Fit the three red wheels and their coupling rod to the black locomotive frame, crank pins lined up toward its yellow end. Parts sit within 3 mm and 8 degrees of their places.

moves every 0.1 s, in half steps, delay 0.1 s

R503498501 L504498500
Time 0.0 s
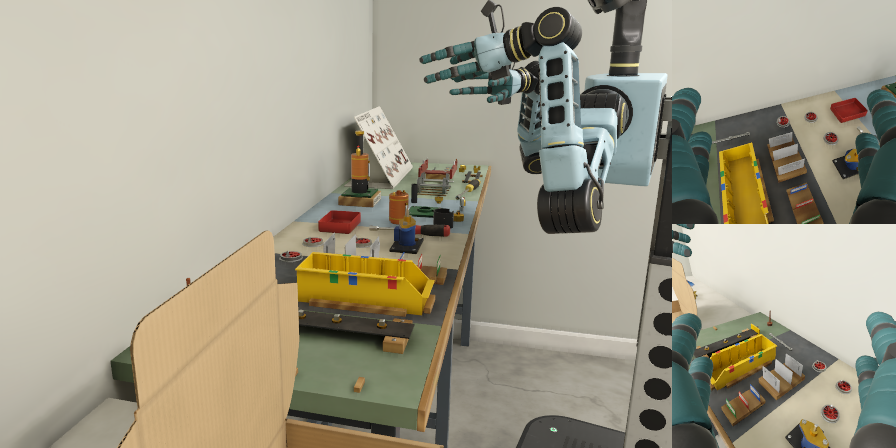C516 R583523618414507450450492586112t519434631i519566631m481566631r481434631e649577691 L553509551421529554557504582112t519566631i519434631m481434631r481566631e602566500

B501502501
B504508505
B508516510
R499502496 L497502497 B512525515
B516533519
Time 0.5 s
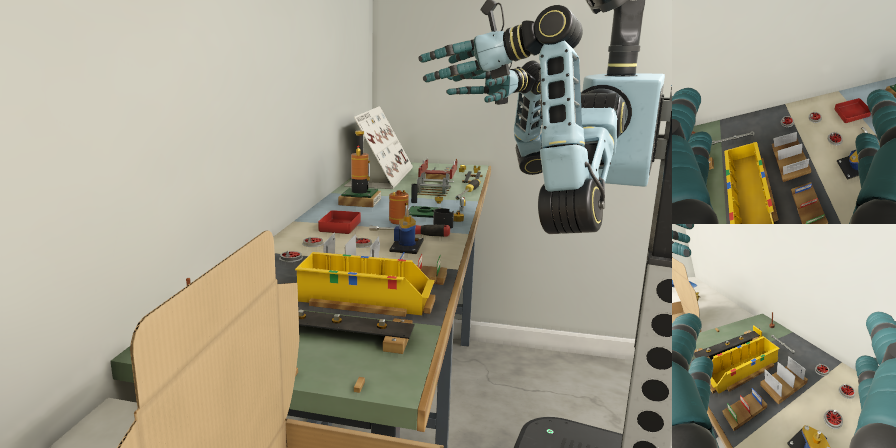C516 R578522613415507448447492585112t519434631i519566631m481566631r481434631e642577687 L550509545420529552555504583112t519566631i519434631m481434631r481566631e599566495

B519541523
B522547527
B524553531
B526557534
B527561536
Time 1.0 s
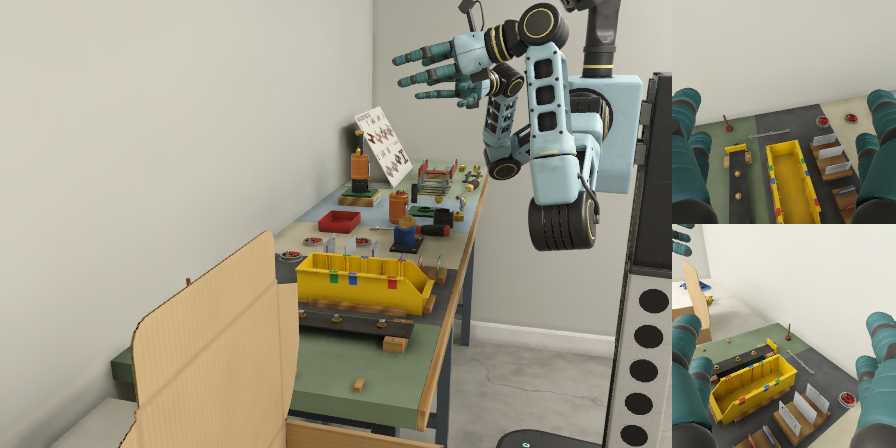C516 R557523589420507441440492580112t519434631i519566631m481566631r481434631e618577672 L535509519415529545548504588112t519566631i519434631m481434631r481566631e590566477

B529564538
R504498499 B530566539
B530566539
B529566538
B529564537
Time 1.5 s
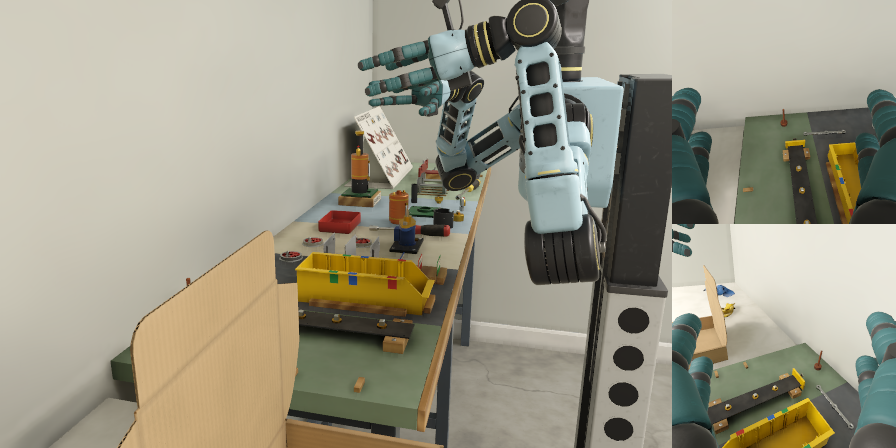C516 R529523549429507430430492571112t519434631i519566631m481566631r481434631e580577641 L518509477410529533535503594112t519566631i519434631m481434631r481566631e579566444

B528561536
B526557534
B523552530
B521546527
B518539523
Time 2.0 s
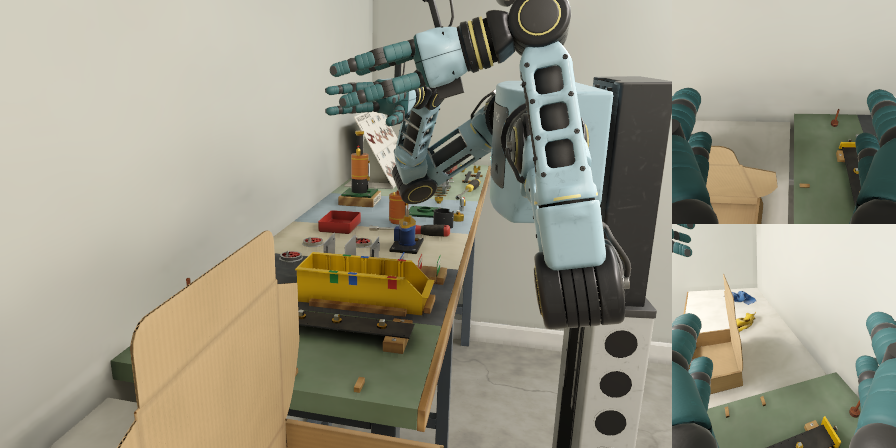C516 R510523512438507422422492562112t519434631i519566631m481566631r481434631e548577607 L507510438407529522524503597112t519566631i519434631m481434631r481566631e572566412

B515532519
B512524514
B508516510
hold
hold
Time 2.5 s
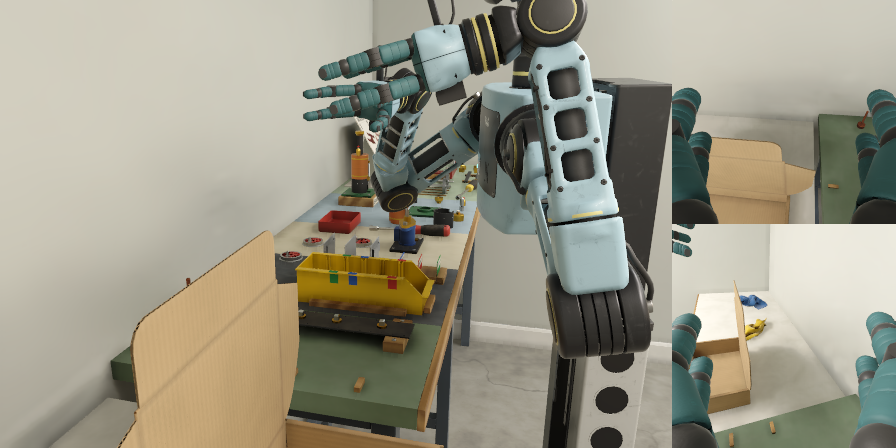C516 R503523494442507419418492557112t519434631i519566631m481566631r481434631e534577589 L504510420406529516518503598112t519566631i519434631m481434631r481566631e570566395

hold
hold
hold
hold
hold
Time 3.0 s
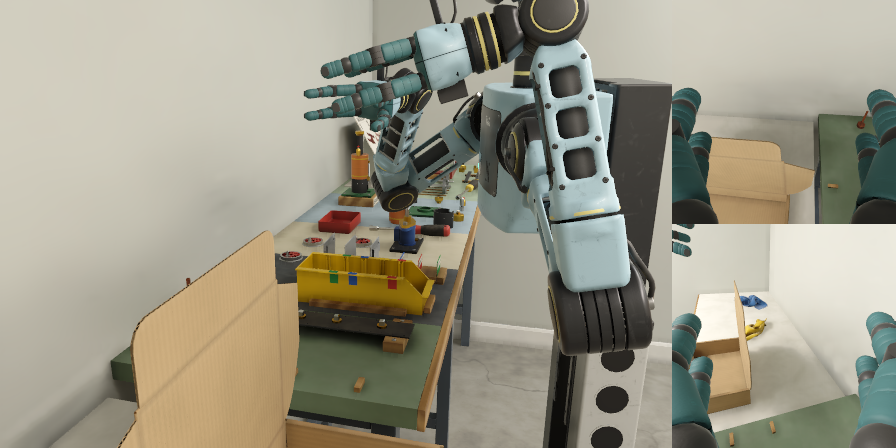C516 R504523494442507419418492557112t519434631i519566631m481566631r481434631e534577589 L505509421406529516518504598112t519566631i519434631m481434631r481566631e570566395

hold
hold
hold
hold
hold
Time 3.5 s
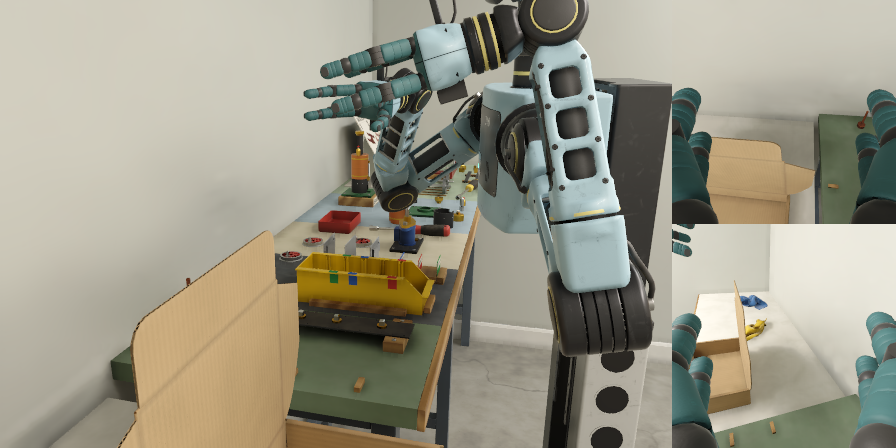C516 R504523494442507419418492557112t519434631i519566631m481566631r481434631e534577589 L505509421406529516518504598112t519566631i519434631m481434631r481566631e570566395

hold
R498504511510500498500t500503500i500497500m500497500r500503500
R489510523520498497500t500512500i500488500m500488500r500512500
R476522543530496501500
R463532561538494505500t500511500i500489500m500489500r500511500
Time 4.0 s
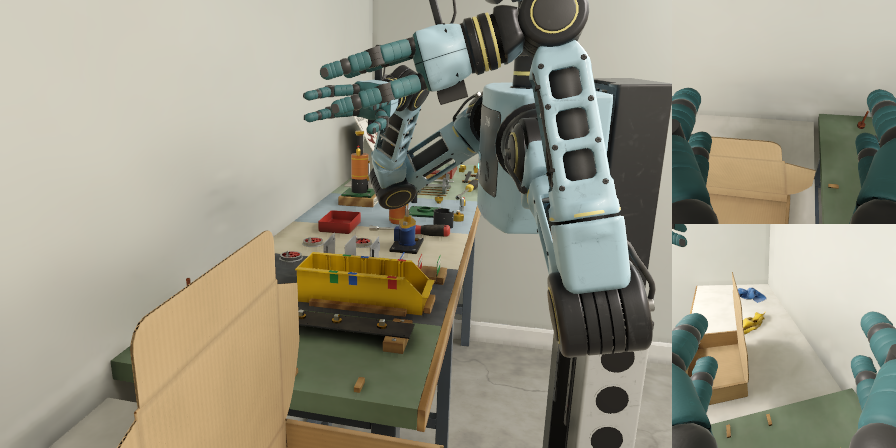C516 R502524496443513419418489556101t519442632i519559632m481559632r481441632e533575590 L505509421406529516518504598112t519566631i519434631m481434631r481566631e570566395

R455542579542494510500t500511499i500490499m500490499r500510499
R452544590545494511500t500511500i500489500m500489500r500511500
R454546594545492513500t500511500i500489500m500489500r500511500
R455546598545492513500t500505500i500489500m500489500r500511500
R458544599545490513500t500505500i500496500m500496500r500504500
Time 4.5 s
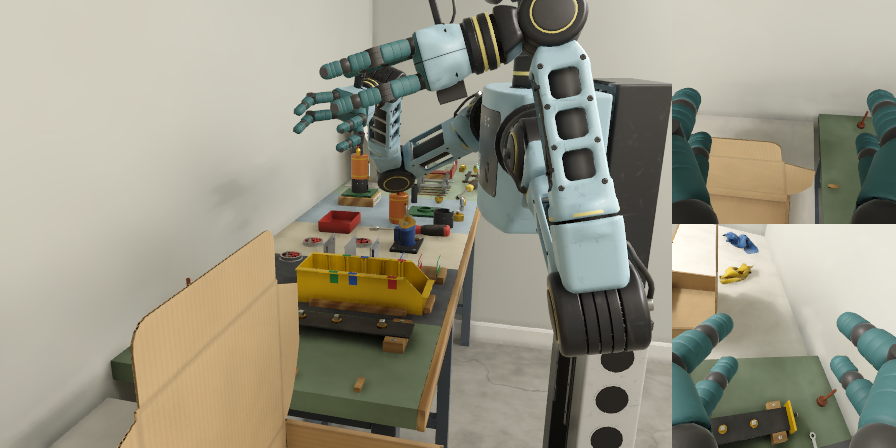C516 R492534514445534424417466544067t519459631i519542631m481542631r481458631e537568609 L505509421406529516518504598112t519566631i519434631m481434631r481566631e570566395

R459544603545490513500t500504500i500496500m500496500r500504500
R462542604545490513500t500504500i500494500m500494500r500506500
R464542605546490515500t500514498i500477496m500477496r500523496
R469542605546490515500t500506499i500492499m500492499r500508499
R471542607548488514500t500497500i500504500m500504500r500496500
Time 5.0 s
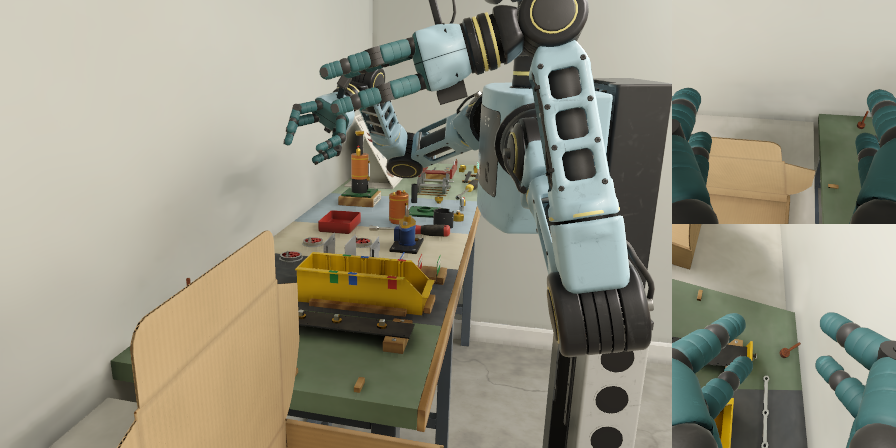C516 R485542533446550432419448527043t519469630i519528630m481528630r481472630e544564620 L505509421406529516518504598112t519566631i519434631m481434631r481566631e570566395

R475540605549488516500
R478540606549488516500
R480540608547488517500
R483540609547486517500
R487540609547486517500
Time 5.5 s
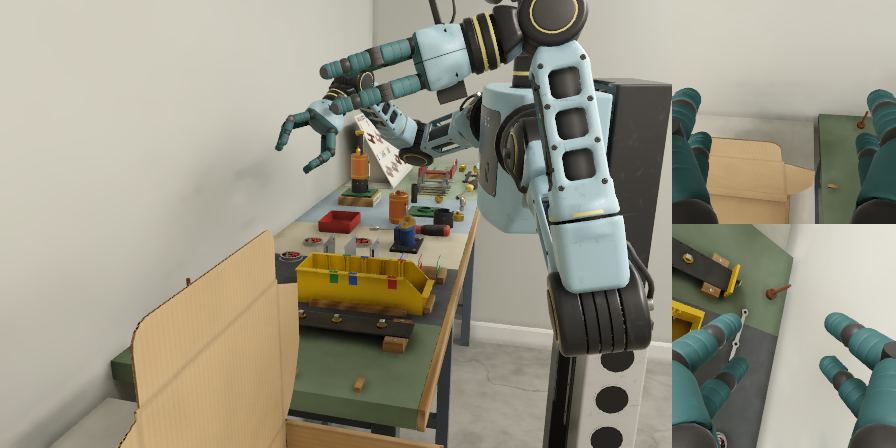C516 R479552556445565448425434498057t519463631i519536631m481536631r481464631e555558631 L505509421406529516518504598112t519566631i519434631m481434631r481566631e570566395

R492540610549486516500
R494540611548486514500
R498542610548486514500
R500542609550484513500
R504542609550484513500
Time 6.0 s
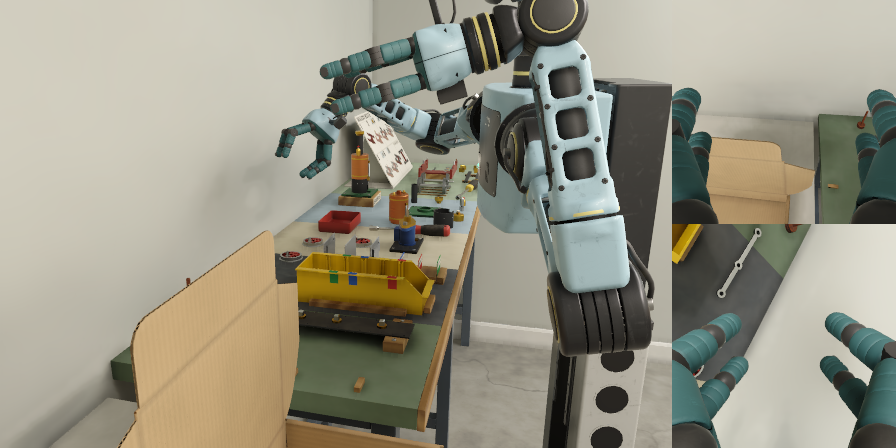C516 R477560577442573463433432471058t519463631i519537631m481537631r481463631e565553636 L505509421406529516518504598112t519566631i519434631m481434631r481566631e570566395

R506542609549484512500
R511544609548484510500
R514544608548484510500
R516544607550482509500
R520546606550482507500
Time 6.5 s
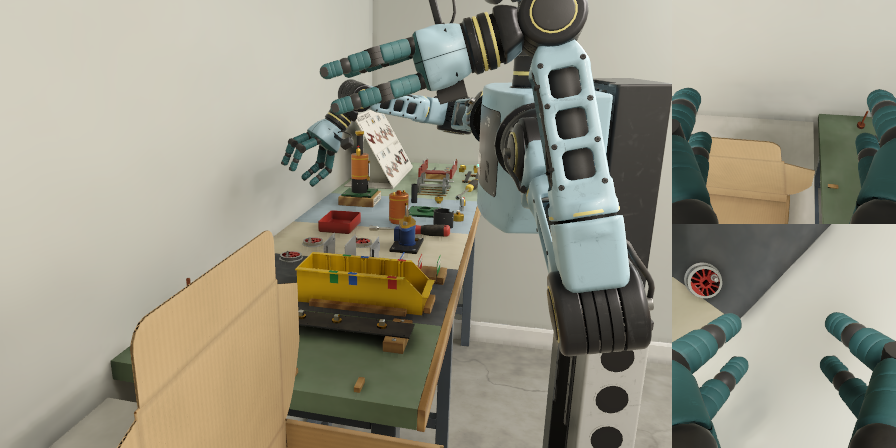C516 R479569599439577482444442442058t519463631i519537631m481537631r481463631e579542641 L505509421406529516518504598112t519566631i519434631m481434631r481566631e570566395

R523550602551482505500
R525556597550484503500
R527566590549482499500
R526578580547482493500
R523588568544480486500
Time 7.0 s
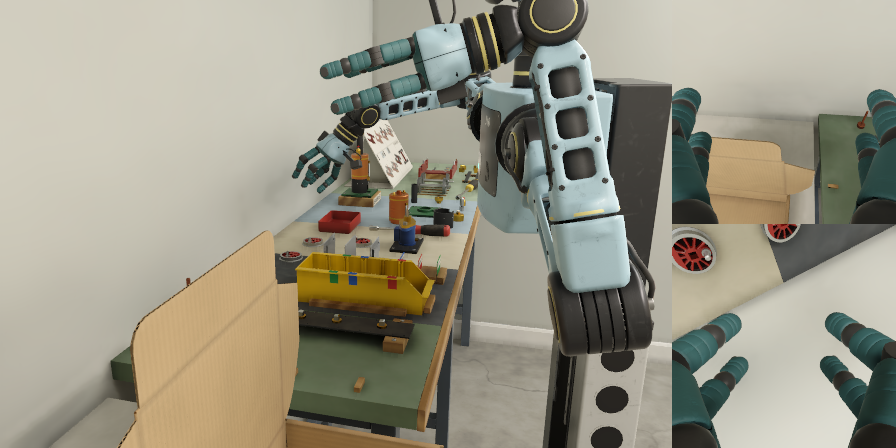C516 R483581619438579501454465419058t519463631i519537631m481537631r481463631e588525642 L505509421406529516518504598112t519566631i519434631m481434631r481566631e570566395

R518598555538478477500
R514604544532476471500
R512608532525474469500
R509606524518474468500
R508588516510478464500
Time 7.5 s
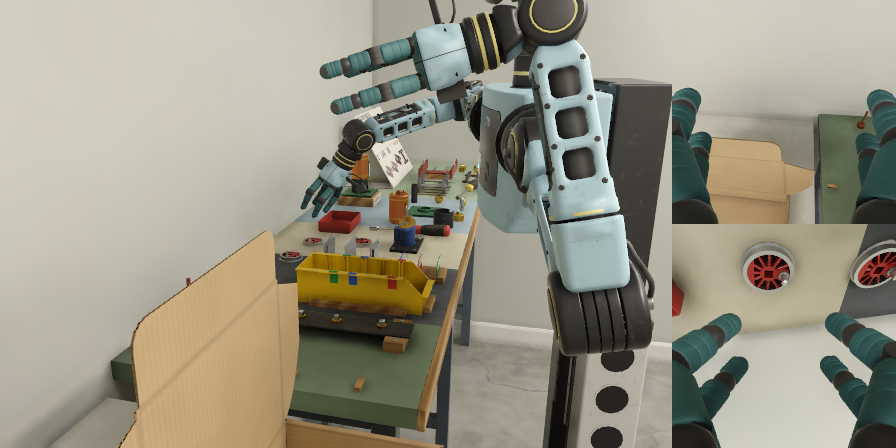C516 R486603630452587511467494406058t519463631i519537631m481537631r481463631e584536642 L505509421406529516518504598112t519566631i519434631m481434631r481566631e570566395

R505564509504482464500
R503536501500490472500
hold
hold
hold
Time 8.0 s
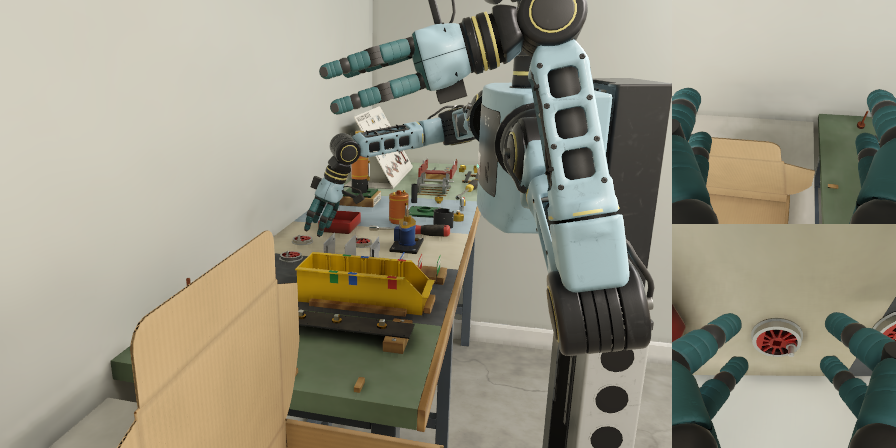C516 R487612631467594509475500403058t519463631i519537631m481537631r481463631e580549641 L505509421406529516518504598112t519566631i519434631m481434631r481566631e570566395

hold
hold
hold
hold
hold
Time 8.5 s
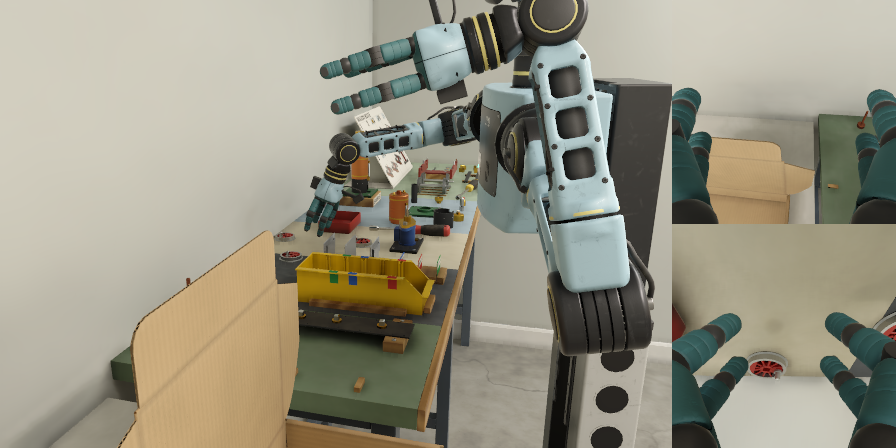C516 R487612631467594509474500403058t519463631i519537631m481537631r481463631e579549640 L505509421406529516518504598112t519566631i519434631m481434631r481566631e570566395

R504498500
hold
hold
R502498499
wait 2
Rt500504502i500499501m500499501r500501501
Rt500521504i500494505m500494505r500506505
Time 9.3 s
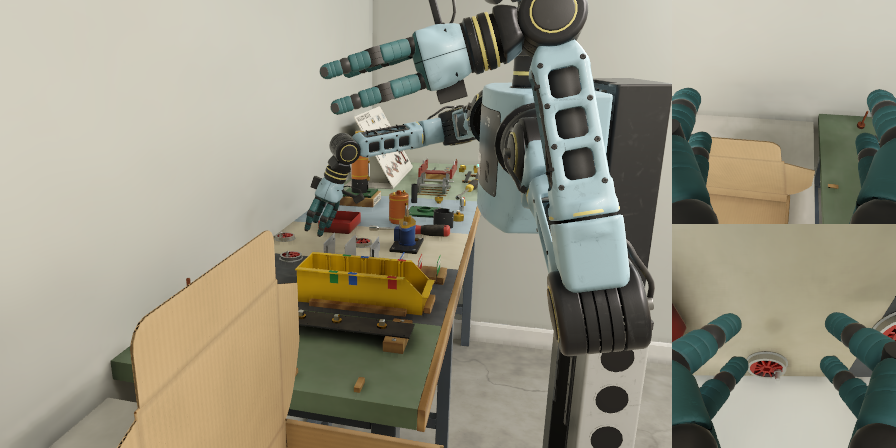C516 R487612631467594509474500403058t519463631i519537631m481537631r481463631e579549640 L505509421406529516518504598112t519566631i519434631m481434631r481566631e570566395

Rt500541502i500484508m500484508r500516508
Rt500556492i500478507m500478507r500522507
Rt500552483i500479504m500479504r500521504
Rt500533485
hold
